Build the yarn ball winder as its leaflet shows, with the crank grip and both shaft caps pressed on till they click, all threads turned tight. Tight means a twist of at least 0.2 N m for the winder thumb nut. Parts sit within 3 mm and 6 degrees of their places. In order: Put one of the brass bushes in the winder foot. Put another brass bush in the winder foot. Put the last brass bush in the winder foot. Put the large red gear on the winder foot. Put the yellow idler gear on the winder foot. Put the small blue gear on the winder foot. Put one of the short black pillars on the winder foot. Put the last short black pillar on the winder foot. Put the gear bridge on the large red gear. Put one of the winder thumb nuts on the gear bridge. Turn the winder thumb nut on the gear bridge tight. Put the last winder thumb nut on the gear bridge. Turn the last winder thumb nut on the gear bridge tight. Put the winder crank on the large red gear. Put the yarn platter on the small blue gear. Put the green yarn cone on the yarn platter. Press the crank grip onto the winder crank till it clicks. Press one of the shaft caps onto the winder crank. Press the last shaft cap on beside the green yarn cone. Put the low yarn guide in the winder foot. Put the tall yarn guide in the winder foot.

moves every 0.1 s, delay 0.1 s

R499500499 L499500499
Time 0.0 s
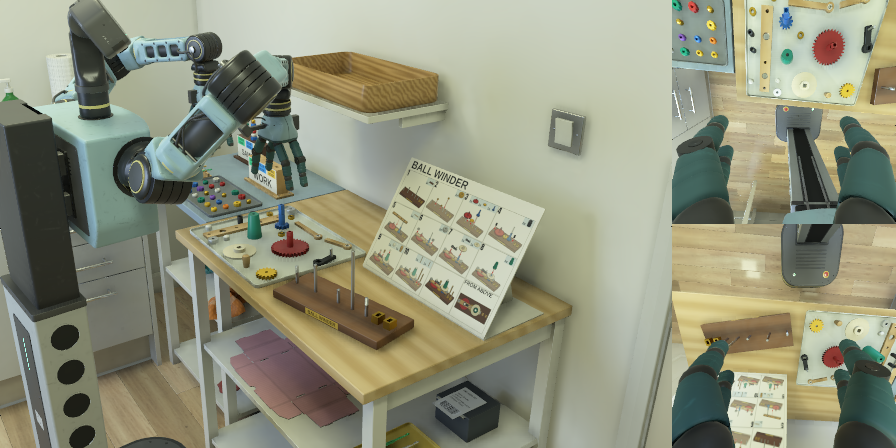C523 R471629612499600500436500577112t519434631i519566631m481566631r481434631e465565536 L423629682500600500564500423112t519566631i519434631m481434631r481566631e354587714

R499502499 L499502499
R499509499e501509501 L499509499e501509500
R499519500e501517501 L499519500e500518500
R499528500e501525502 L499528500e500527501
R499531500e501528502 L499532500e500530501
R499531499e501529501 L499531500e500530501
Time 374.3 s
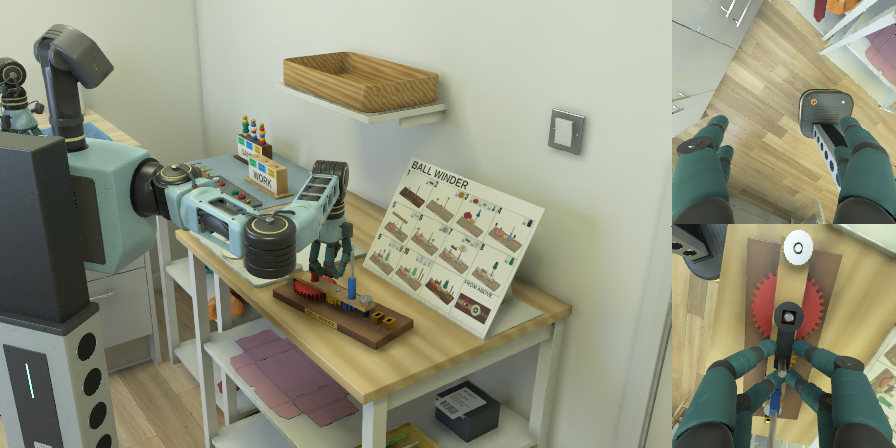C523 R500682603500600500557500582015t519485631i519516631m481507631r481494631e474633531 L302644684500600500594500467112t519566631i519434631m481434631r481566631e249622640

hold
hold
R499503500
R499505500
R499506500
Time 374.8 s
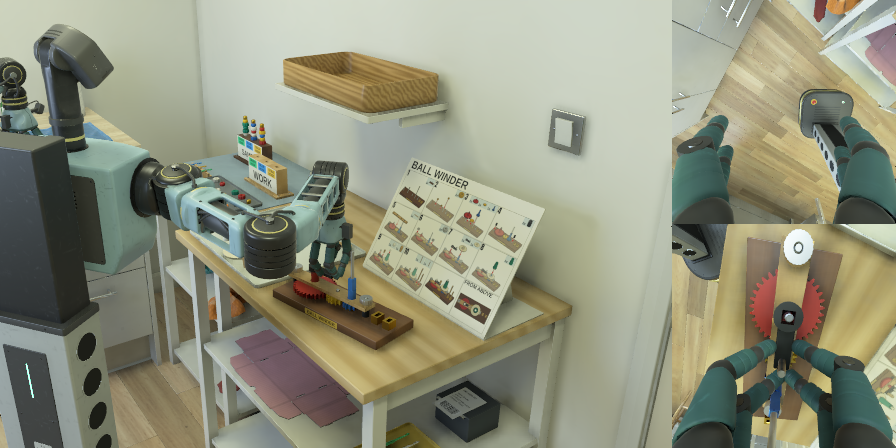C523 R500683603500600500557500582015t519485631i519516631m481507631r481494631e474633531 L302644684500600500594500467112t519566631i519434631m481434631r481566631e249622640

hold
hold
R500500499
hold
hold
Rt500502500i500497499m500498499r500502499
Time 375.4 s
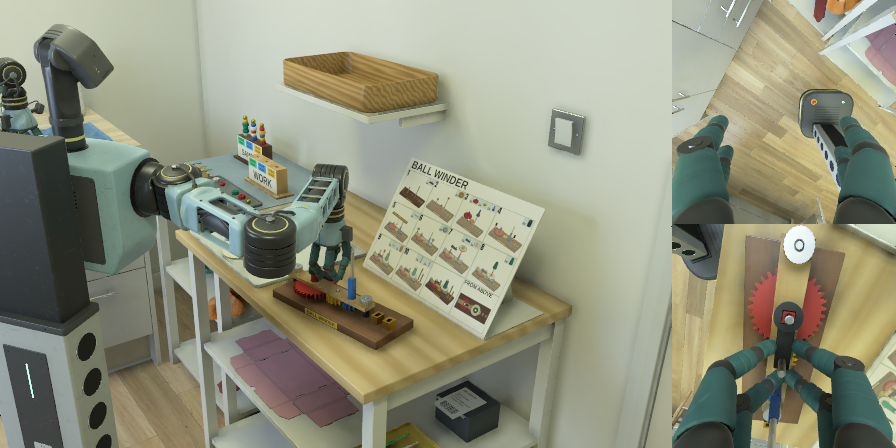C523 R500684603500600500557500582015t519485631i519516631m481507631r481494631e474633531 L302644684500600500594500467112t519566631i519434631m481434631r481566631e249622640

Rt500501500i500499500m500499500r500501500
Rt500499500i500501500m500501500r500499500
Rt500497500i500503500m500503500r500497500
Rt500495500i500505500m500505500r500495500
Rt500486500i500514500m500519500r500479500
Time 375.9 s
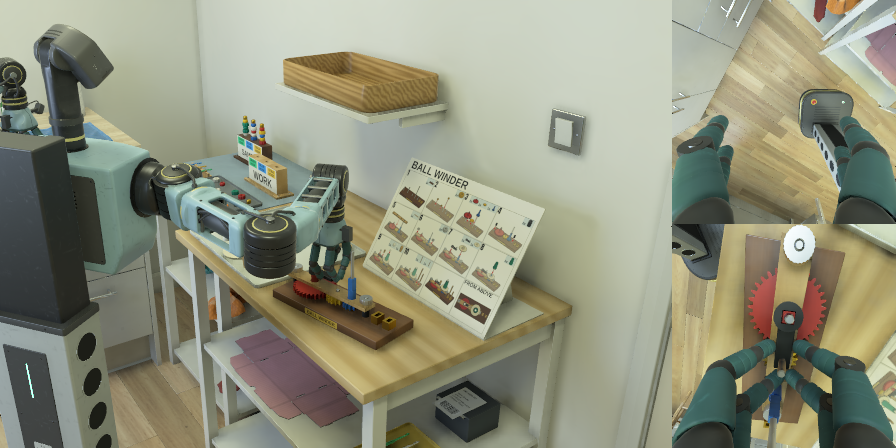C523 R500684603500600500557500582019t519483631i519518631m481509631r481492631e474633531 L302644684500600500594500467112t519566631i519434631m481434631r481566631e249622640

Rt500490500i500510500m500518500
Ri500506500
hold
hold
R499498500
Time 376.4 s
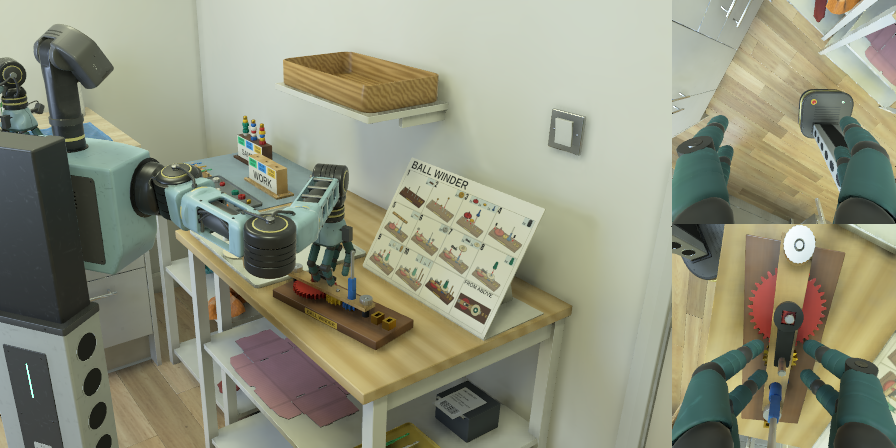C523 R500684603500600500557500582040t519472631i519528631m481527631r481473631e474633531 L302644684500600500594500467112t519566631i519434631m481434631r481566631e249622640

R499490499
R499481500
R497473500e503503504
R492469503
R478468512
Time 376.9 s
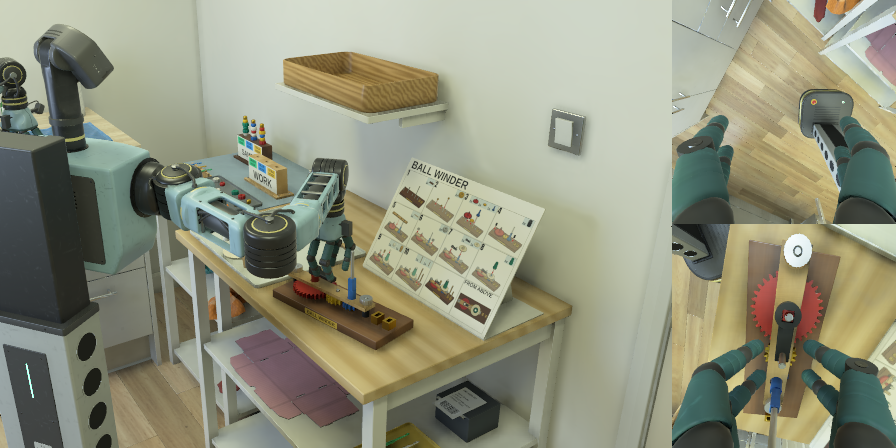C523 R499679603500600500557500582040t519472631i519528631m481528631r481472631e475634531 L302644684500600500594500467112t519566631i519434631m481434631r481566631e249622640

R463471522e514490514
R449480537500499500500
R441490548500497500500
R441502559499489499500
R443512565498480498500
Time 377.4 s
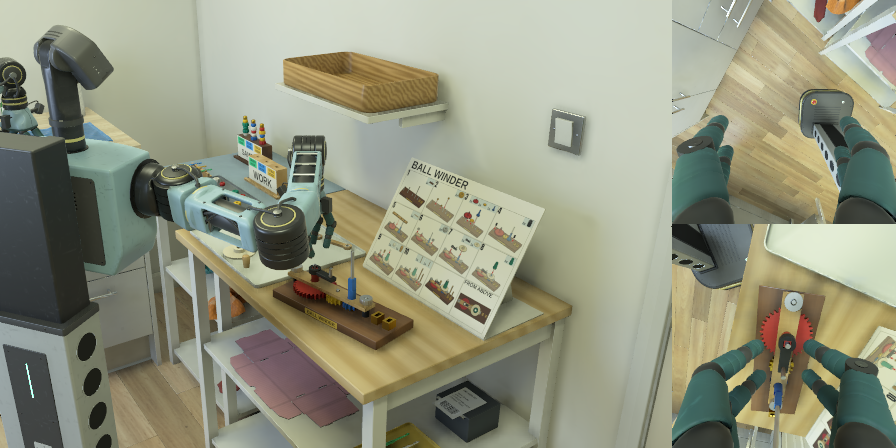C523 R485670614501600500556499583040t519472631i519528631m481528631r481472631e483629542 L302644684500600500594500467112t519566631i519434631m481434631r481566631e249622640

R446518569498472497500
R447520571498468496500
R448521572499466496500
R448522572500465496500e508495599
R448525571500465496500
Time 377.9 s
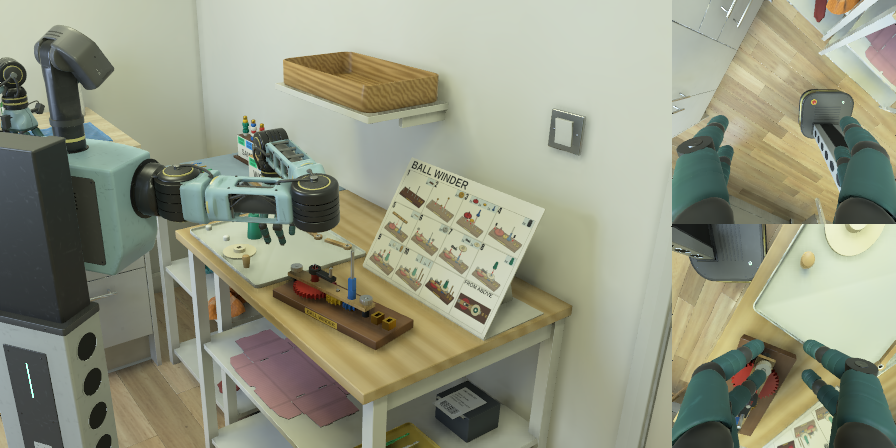C523 R467675637506600497528501596040t519472631i519528631m481528631r481472631e493626569 L302644685500600500594500467112t519566631i519434631m481434631r481566631e249622640

R450526569501466495500
R454528564501468495500
R458530558502472496500
R466530547502479497500
R473530536
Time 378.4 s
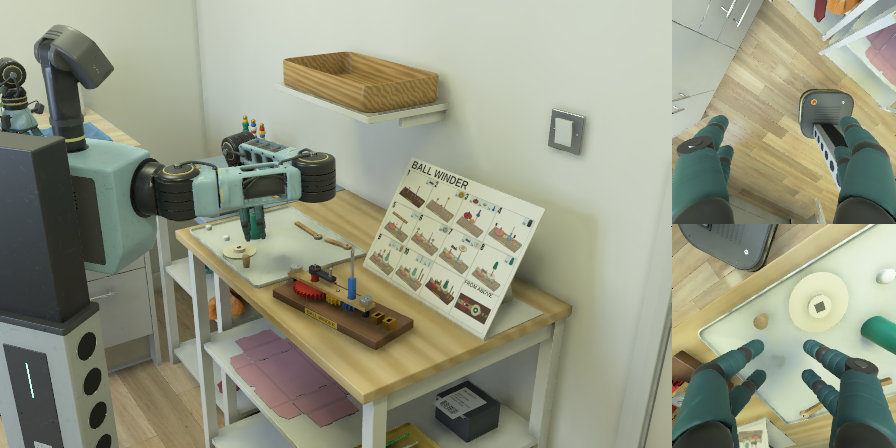C523 R450685663512599500486502599040t519472631i519528631m481528631r481472631e490627603 L302645685500600500594500467112t519566631i519434631m481434631r481566631e249622640

R482527523
R489523513
R495515506
R498509502501499500500
hold
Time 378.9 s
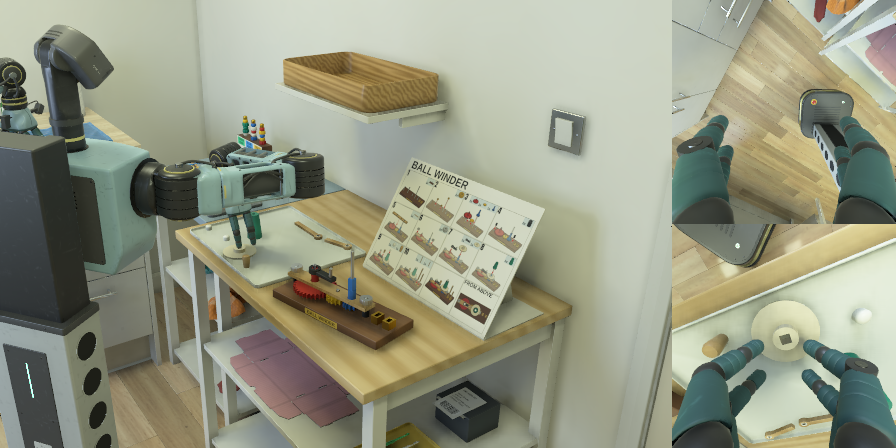C523 R442695673514599503476501597040t519472631i519528631m481528631r481472631e485631614 L302645685500600500594500467112t519566631i519434631m481434631r481566631e249622640

hold
R500500499
hold
R500500499
R502504499
R503509499
R503511499500500501500
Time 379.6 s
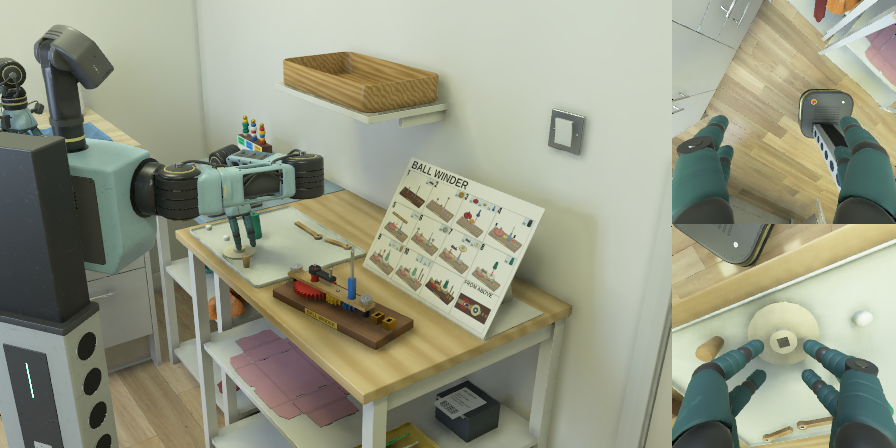C523 R442696673514599503475500597040t519472631i519528631m481528631r481472631e484631614 L302645685500600500594500467112t519566631i519434631m481434631r481566631e249622640

R502511499
hold
R501504500
hold
hold
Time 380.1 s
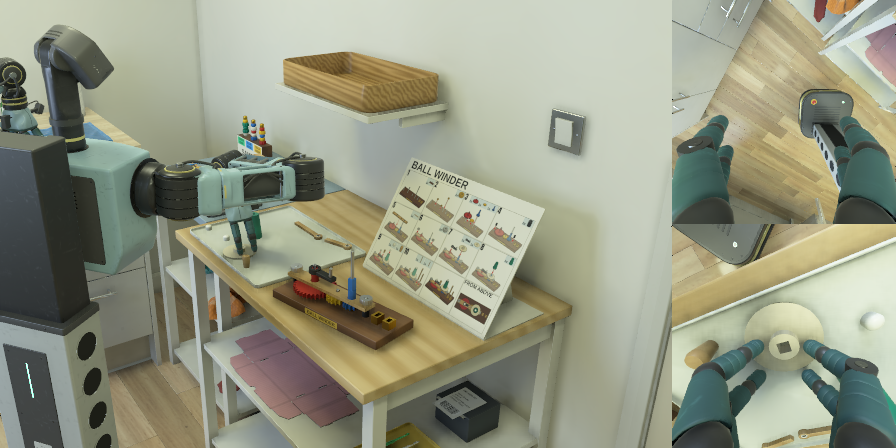C523 R443699673513599503475500597040t519472631i519528631m481528631r481472631e485632614 L302645685500600500594500467112t519566631i519434631m481434631r481566631e249622640

hold
Rt499500500
hold
R501500499
hold
hold
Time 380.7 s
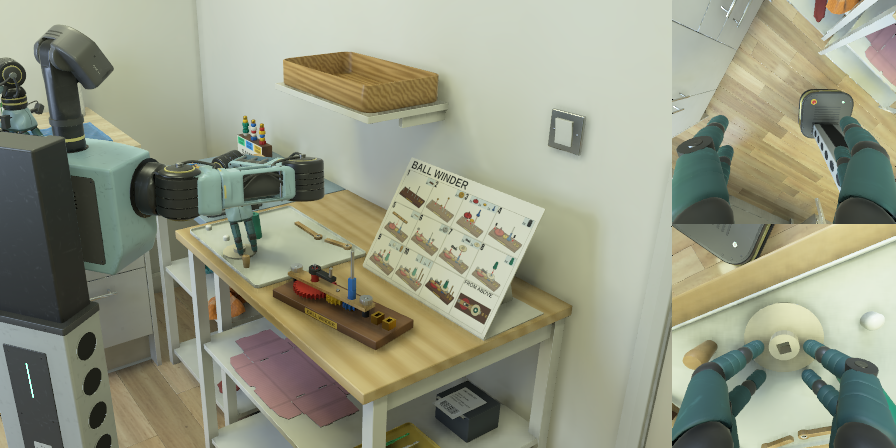C523 R443699673513599503475500597040t518472631i519528631m481528631r481472631e484632614 L302645685500600500594500467112t519566631i519434631m481434631r481566631e249622640

Rt500505500i500495500m500495500r500505500
hold
Rt500505500i500495500m500495500r500505500
R501501499t500505500i500499500m500495500r500505500
Rt500505500m500495500r500505500
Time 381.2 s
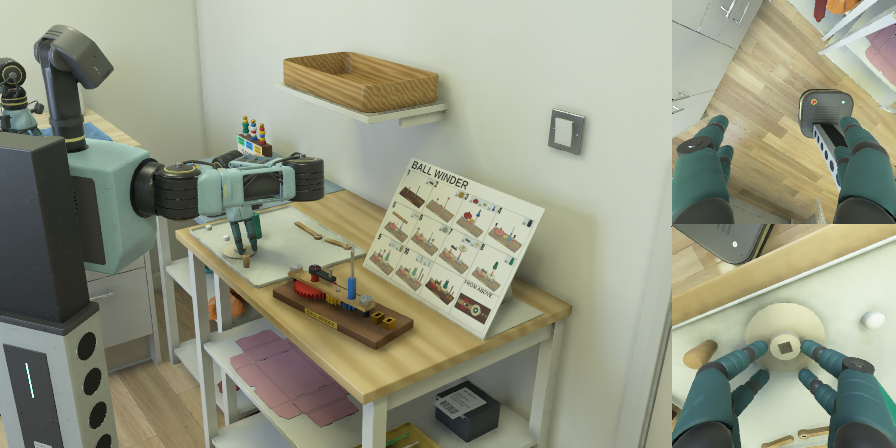C523 R443699673513599503475500597032t518476631i519524631m481524631r481476631e485632614 L302645685500600500594500467112t519566631i519434631m481434631r481566631e249622640

Rt500505500i500501500m500495500r500505500
Rt500506500m500495500r500505500
Rt500506500m500495500r500505500
Rt501501500m500495500r500505500
Ri500499500m500495500r500505500
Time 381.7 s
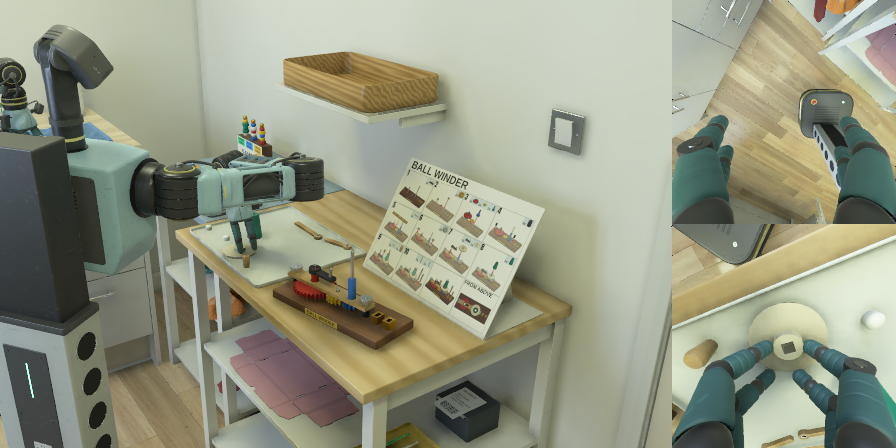C523 R443699673513599503475500597029t518483632i519528632m481516631r481484631e485632614 L302645685500600500594500467112t519566631i519434631m481434631r481566631e249622640

Rm500495500r500505500
Rm500495500r500505500
Rm500495500r500505500
Rm500495500r500505500
Rm500495500r500505500
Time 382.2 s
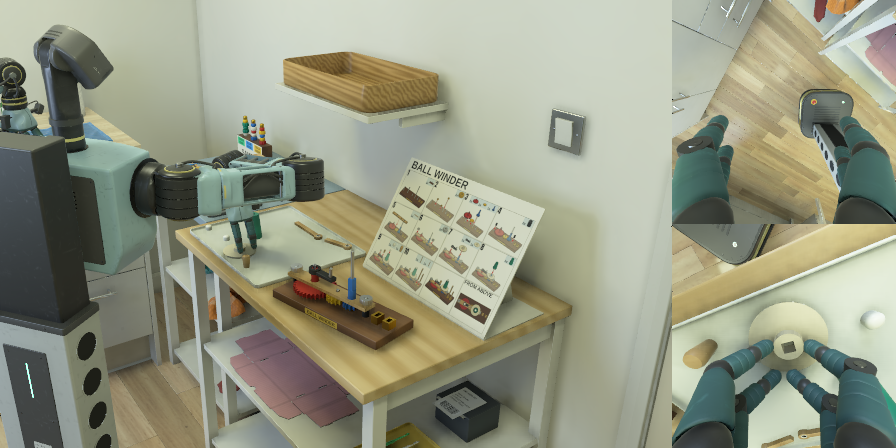C523 R443699673513599503475500597029t519482631i519528632m481510631r481490631e485632614 L302645685500600500594500467112t519566631i519434631m481434631r481566631e249622640

Rt500502499i500496499m500498499r500502499
Rt500506498i500491498m500494497r500506497
Rt500508497i500488497m500492495r500509495
Rr500508496
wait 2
R500495499
R501490498500501500500
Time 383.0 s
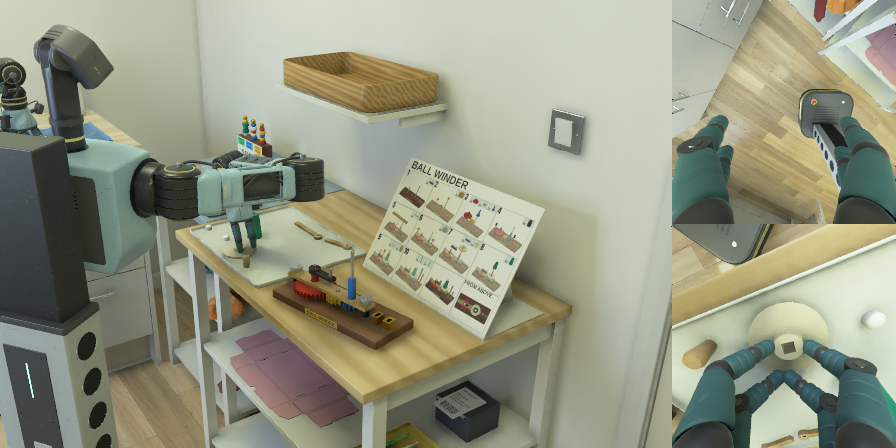C523 R443700673513599503475500597027t519483630i519527631m481506630r481494630e485633614 L302645685500600500594500467112t519566631i519434631m481434631r481566631e249622640

R504483494500509500500
R507477489500520500500
R512471482500534500500
R516466475500546500500
R519462471500554500500e511485478
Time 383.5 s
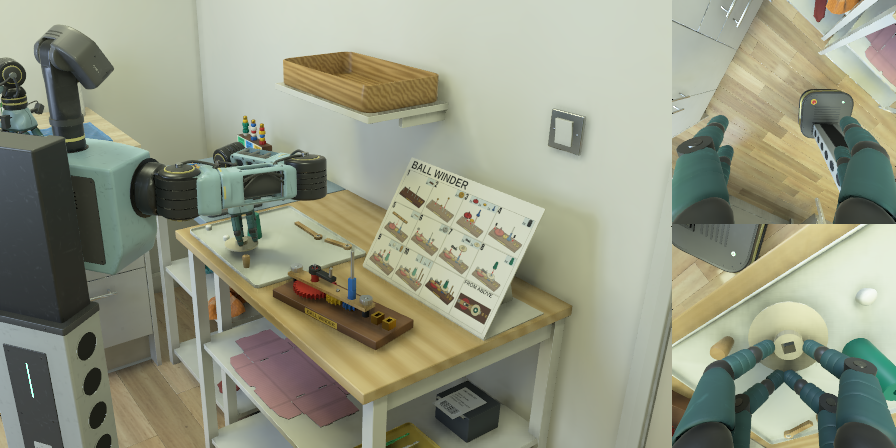C523 R445692670513599501496500600027t519483630i519527631m481506630r481494630e486630612 L302645685500600500594500467112t519566631i519434631m481434631r481566631e249622640

R519461468500558500500 Le500501501
R519461467500560500500
R518462465500561500500
R517462464500561500500e510489467
R516464463499561500500e509487465
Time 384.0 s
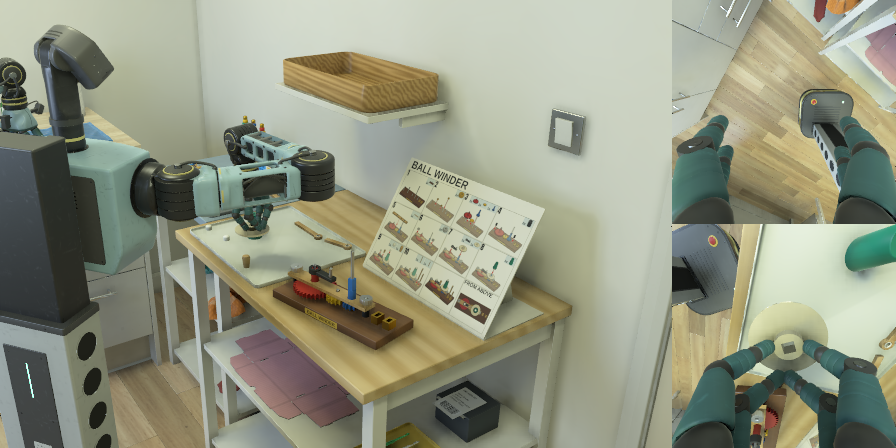C523 R453677657510599491571499570027t519483630i519527631m481506630r481494630e491625599 L302645685500600500594500467112t519566631i519434631m481434631r481566631e249622640

R517467462499561500500
R517471461499561500500
R520477462499562500500
R522482462500562501500
R525485464500562501500
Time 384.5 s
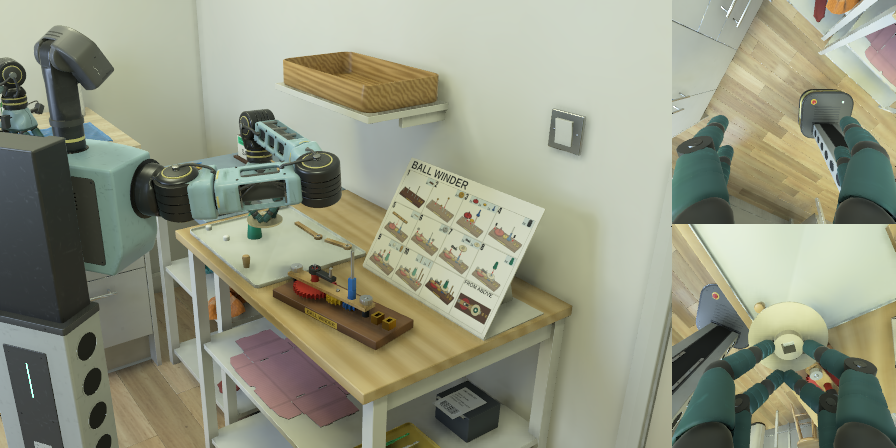C523 R459667644501599487600500506027t519483630i519527631m481506630r481494630e494623587 L302644685500600500594500467112t519566631i519434631m481434631r481566631e249622640

R526488464500561501500
R528489466499561500500
R528490468499561500500
R529490469499561500500
R530490470500560500500
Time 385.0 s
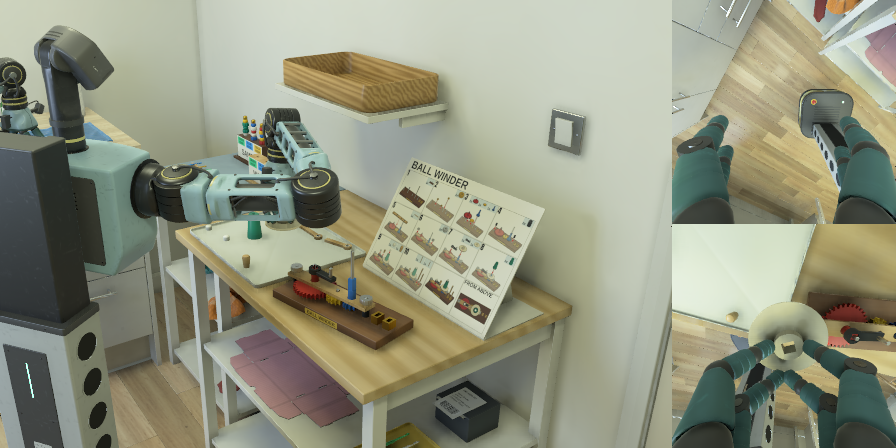C523 R469662632490599490574500432027t519483630i519527631m481506630r481494630e493625567 L302644684500600500594500467112t519566631i519434631m481434631r481566631e249622640

R532490470500560500500
R533490471500560500500
R534490471499561500500e484509463 Le499500500
R535490472499561500500
R536489472500561500500
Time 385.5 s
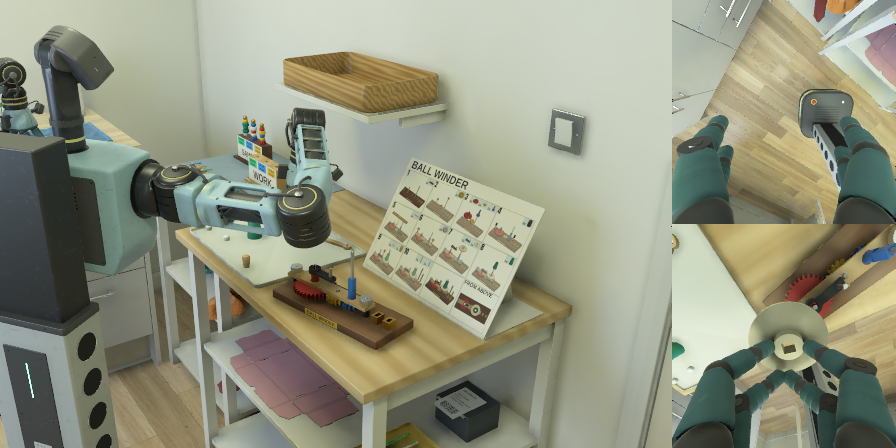C523 R482658620486599501495500400027t519483630i519527631m481506630r481494630e487628548 L302644684500600500594500467112t519566631i519434631m481434631r481566631e249622640

R536490471500560500500
R536490471500557500500e481493471 Le500500499
R535491473500554500500e480485473
R531491476500547500500e483484478
R527492480499539499500e486484483
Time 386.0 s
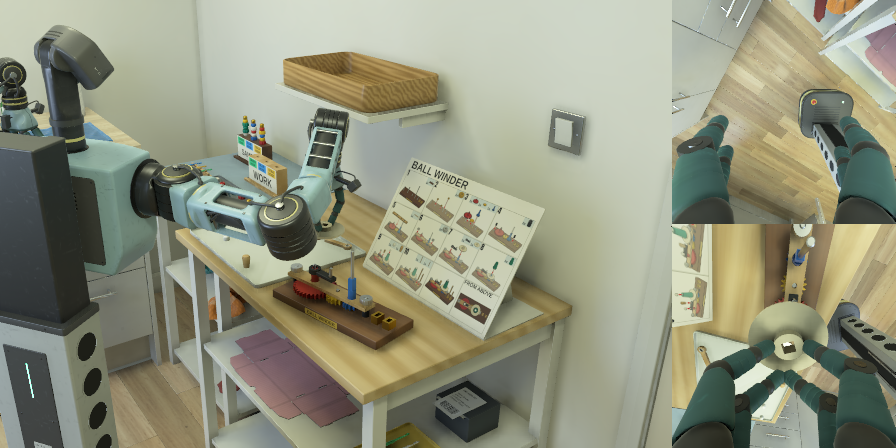C523 R495655612489599510434500425027t519483630i519527631m481506630r481494630e481628539 L302644684500600500594500467112t519566631i519434631m481434631r481566631e249622640

R521493483499527499500e489488487
R516495485499517499500e491490490
R511496489e494492494
hold
hold
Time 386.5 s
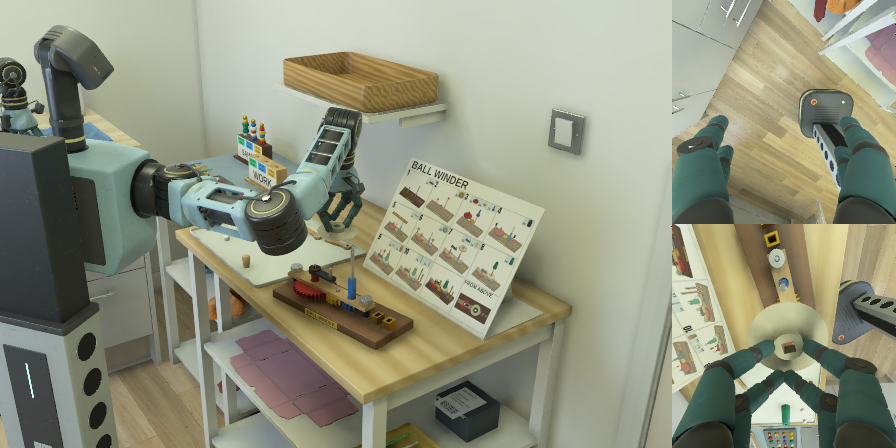C523 R502653606493599512414500449027t519483630i519527631m481506630r481494630e477623534 L302644684500600500594500467112t519566631i519434631m481434631r481566631e249622640

hold
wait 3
R499499500t500506499
R498499500
hold
hold
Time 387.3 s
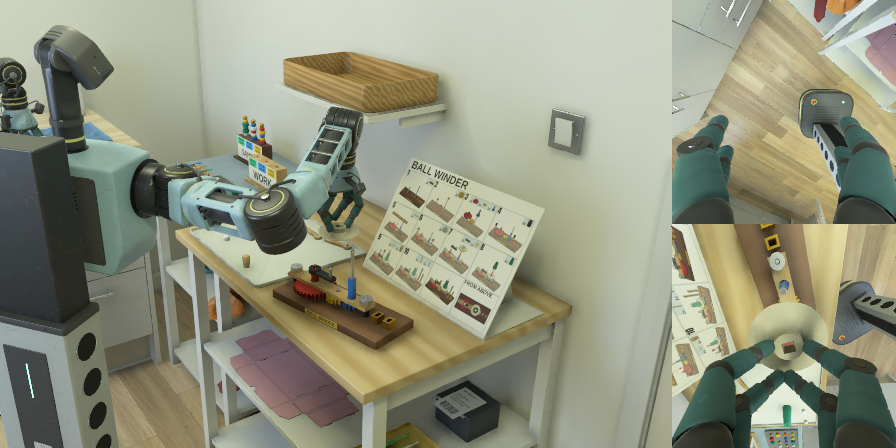C523 R503653605493599511414500449027t519483631i519527631m481506630r481494630e477622533 L302644684500600500594500467112t519566631i519434631m481434631r481566631e249622640

hold
R503501494500498500500
R507503488500497500500
R511505483500496500500
R512506481500495500500
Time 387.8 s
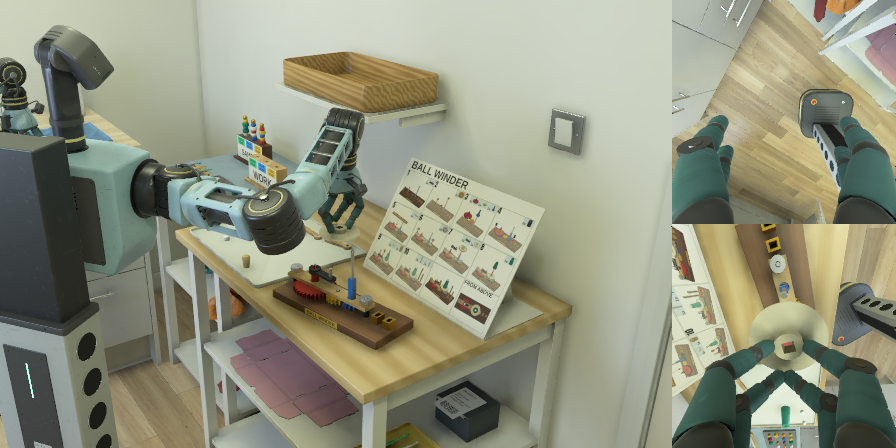C523 R504653604493599511415500448027t519483631i519527631m481506630r481494630e476622533 L302644685500600500594500467112t519566631i519434631m481434631r481566631e249622640

R513507480500495500500
R512507480500495500500e490493491
R511509482500496500500e490493491
R509510485500497500500e491494492
R506511490
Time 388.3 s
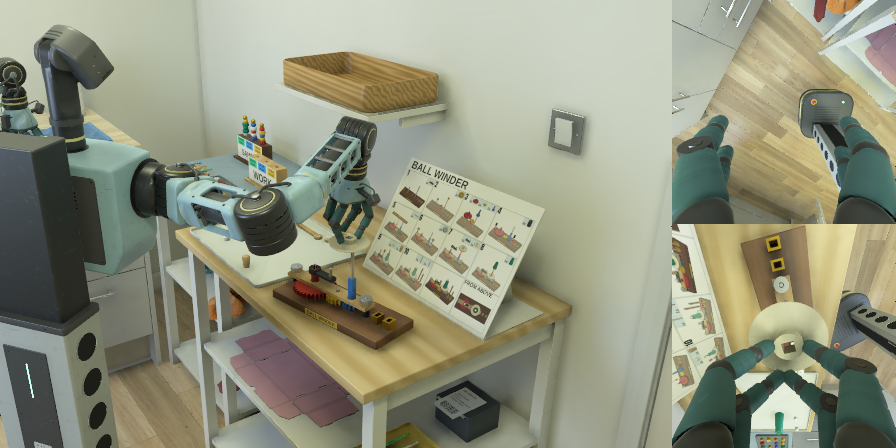C523 R508656597492599511418500443027t519483631i519527631m481506630r481494630e473621530 L302644684500600500594500467112t519566631i519434631m481434631r481566631e249622640

R503511494
R501513498
R500517499
R500526500500499499500
R499535499
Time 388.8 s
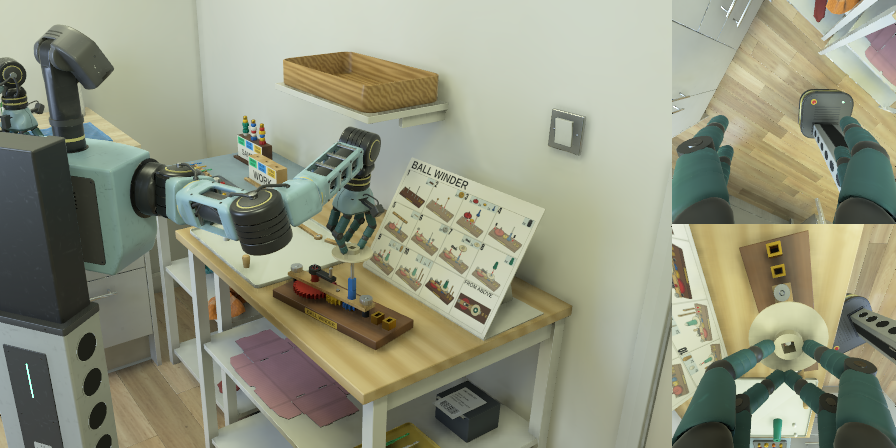C523 R510661595492599511419500442027t519483631i519527631m481506630r481494630e471621528 L302644684500600500594500467112t519566631i519434631m481434631r481566631e249622640

R499537499
R499534499500500500500
R499526499
R499519500
R499511500
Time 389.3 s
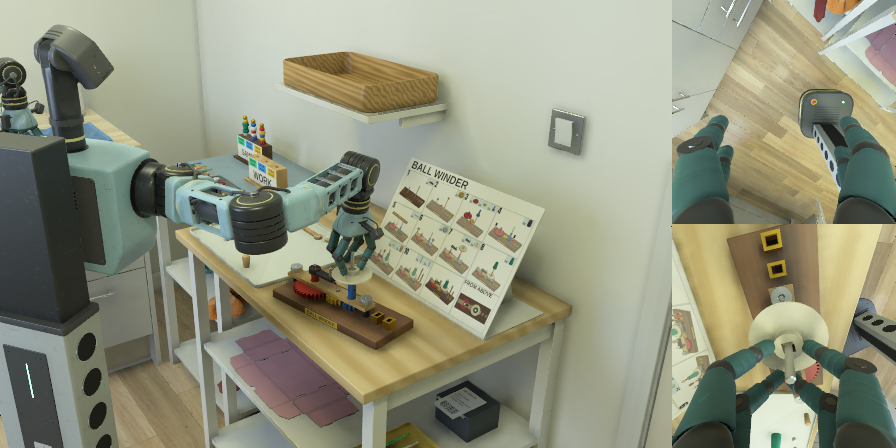C523 R510674595492599511419500441027t519483631i519527631m481506630r481494630e470621527 L302644684500600500594500467112t519566631i519434631m481434631r481566631e249622640

hold
hold
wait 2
R500504499
R500508499e499504498
R500512499
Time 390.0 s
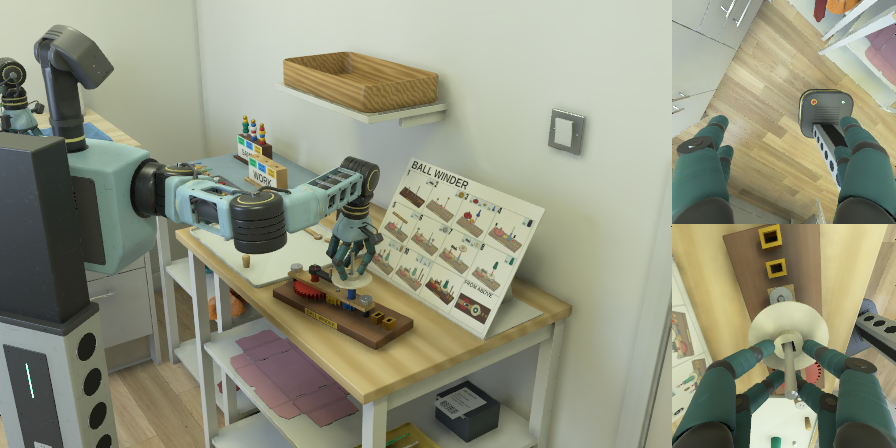C523 R510676595492599511419500441027t519483631i519527631m481506630r481494630e470620527 L302644684500600500594500467112t519566631i519434631m481434631r481566631e249622640

R499513500
R499513500
R499511500
hold
hold
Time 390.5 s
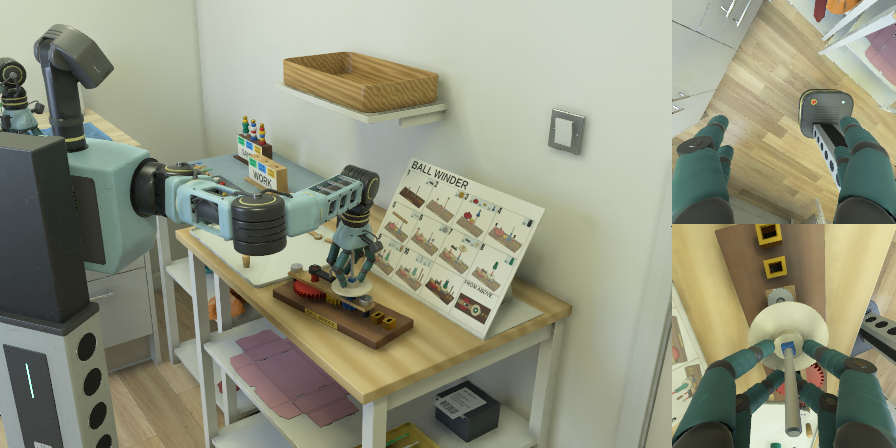C523 R510681595492599511419500441027t519483631i519527631m481506630r481494630e470621527 L302644684500600500594500467112t519566631i519434631m481434631r481566631e249622640

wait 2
Rt500503499i500494499m500496499r500504499
Rt499500500i500501500m500500501r500499500
Rt500498500i500502500m500502500r500498500
R500501500t500496500i500504500m500504500r500496500
Rt500489500i500510500m500516500r500484500
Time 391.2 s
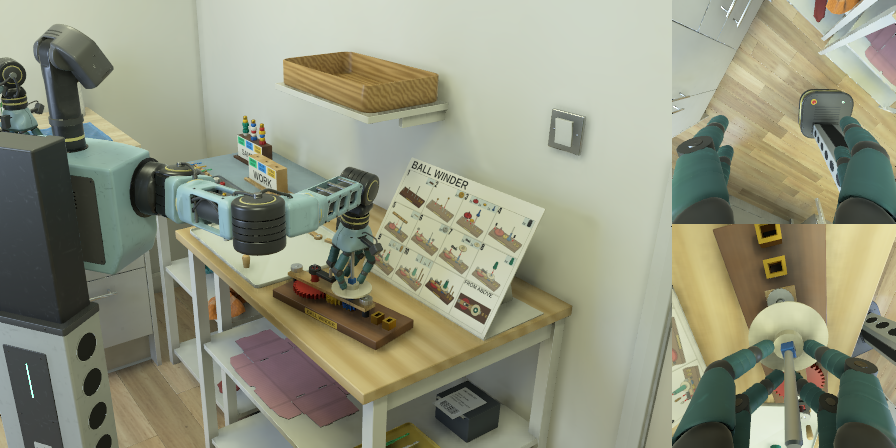C523 R510682595492599511419500441030t519482631i519528631m481508631r481492631e470621527 L302644684500600500594500467112t519566631i519434631m481434631r481566631e249622640

Rt500485500i500516500m500520501r500480501
R500501499t500485499i500516499m500517500r500483500
Rt500489499i500513499m500510500r500490500
Ri500509500m500505500r500495500
Rt500503501i500489501
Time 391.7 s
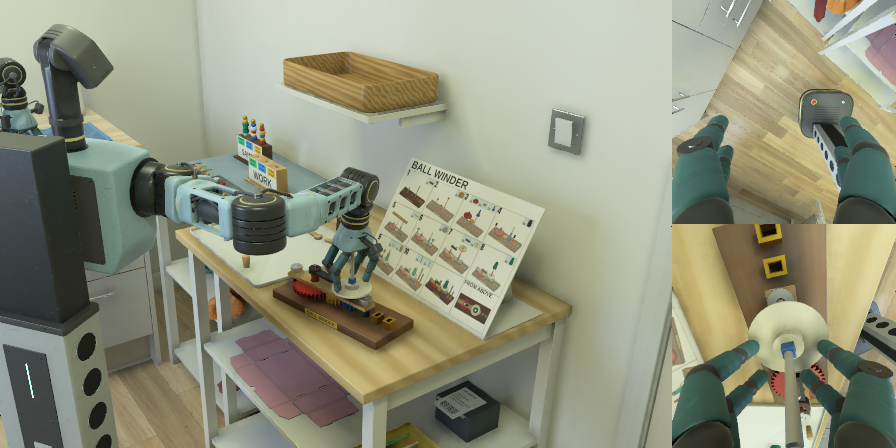C523 R510682595492599511419500441062t519466630i519544631m481527631r481473631e470621527 L302644684500600500594500467112t519566631i519434631m481434631r481566631e249622640

Ri500487501
Ri500488500
Rt500506499i500491500m500490498r500510498
Rt500505499i500490500m500488498r500512498
R501496501t500505499i500489499m500488497r500512497
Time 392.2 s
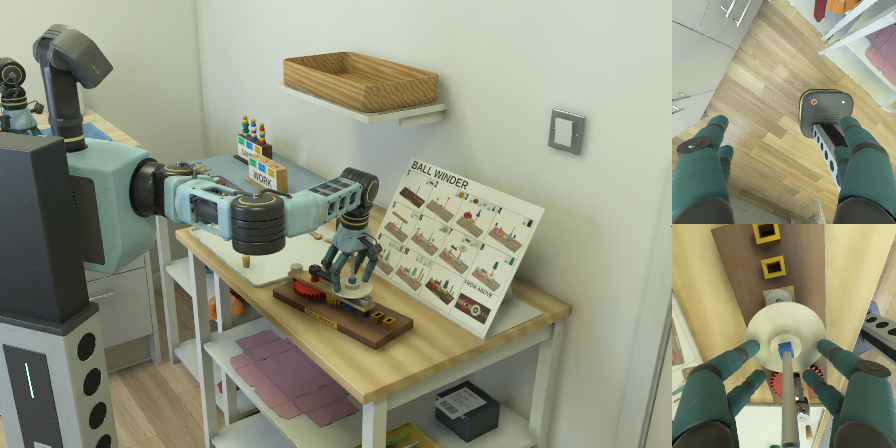C523 R509682595492599511419500442058t519468631i519542631m481527631r481472631e470621527 L302644684500600500594500467112t519566631i519434631m481434631r481566631e249622640

R501487501t500504499i500488499m500492498r500508498
R496479506t500503499i500486499m500494498r500506498
R489475514t500498501i500485499m500513502r500487502
R477474528i500494500
R464472542i500499500e516504514
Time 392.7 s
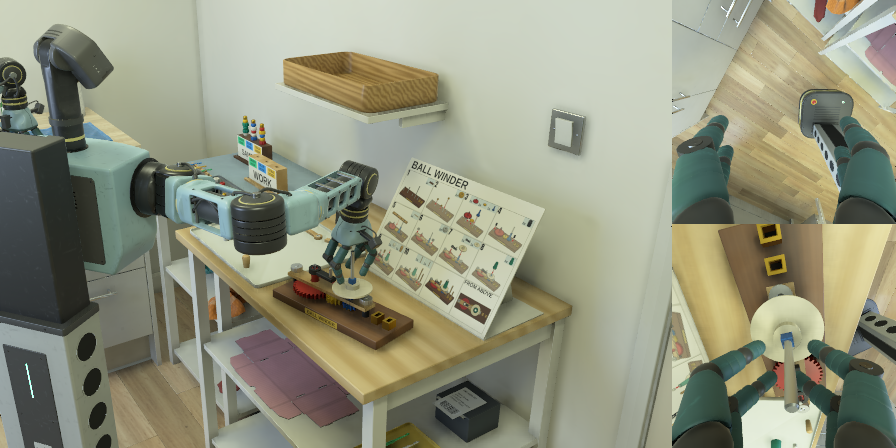C523 R509677596492599511419500441041t519473630i519531631m481517629r481483629e470621527 L302644684500600500594500467112t519566631i519434631m481434631r481566631e249622640

R455472554500498500500m500506501r500494501
R449474562500496500500
R447479567500490499500
R445486570499484499500
R446494572499478499500
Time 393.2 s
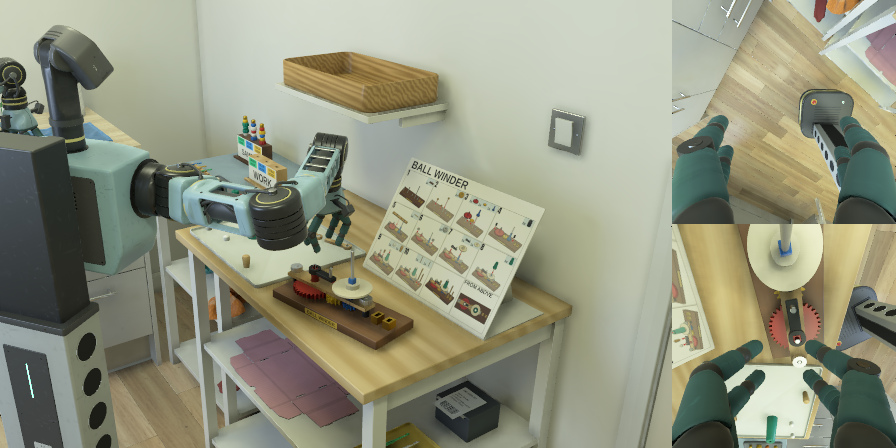C523 R491667618492599509422500437042t519471631i519529631m481529631r481471631e483622541 L302644684500600500594500467112t519566631i519434631m481434631r481566631e249622640

R447502574498475498500
R449508575499473498500
R450512577499472498500
R450513577499472498500e511517598
R450513577499472497500
